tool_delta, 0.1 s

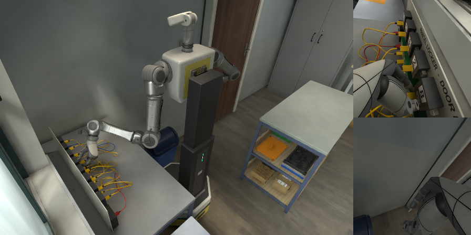R 125 1017 1661, -17 99 2, 11 0 99, 17, tips 15 27 134, 16 75 135, 7 46 80, -11 43 71. L -515 1003 849, -68 70 -22, -64 -42 65, 7, tips 16 -35 133, 17 -67 136, 7 -49 68, -11 -47 60. Base. Camera 1146, 3 61 79, 100 -4 0

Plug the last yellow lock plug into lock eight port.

R500500500500500500501t500500500i500500500m500500500r500500500 L493499495500495500501t500502500i500499499m500500500r500500499 B500500500
